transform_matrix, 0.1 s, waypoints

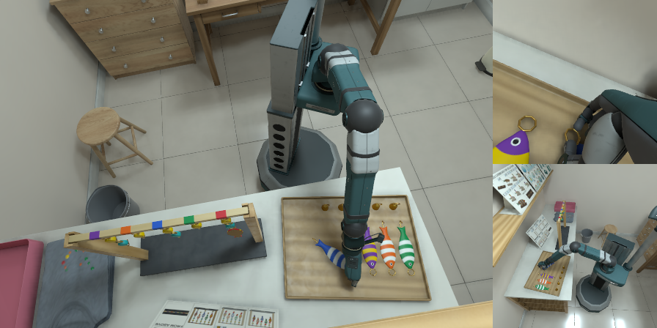R 351 -628 794, 24 0 -97, 10 -99 3, 10, tips 18 28 106, 18 62 108, 6 44 66. Base. Camera 97 -765 1908, -23 34 -91, 93 35 -10
matrix: 0.966 0.103 0.237 0.351 0.107 -0.994 -0.004 -0.628 0.235 0.029 -0.971 0.794; gripper: 0.010; thumb: 0.018 0.028 0.106; index: 0.018 0.062 0.108; middle: 0.006 0.044 0.066
base: 0.000 0.000 0.000

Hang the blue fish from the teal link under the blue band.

matrix: 0.945 -0.007 0.328 0.342 0.017 -0.998 -0.069 -0.646 0.327 0.070 -0.942 0.815; gripper: 0.007; thumb: 0.017 0.029 0.106; index: 0.018 0.059 0.106; middle: 0.006 0.045 0.065
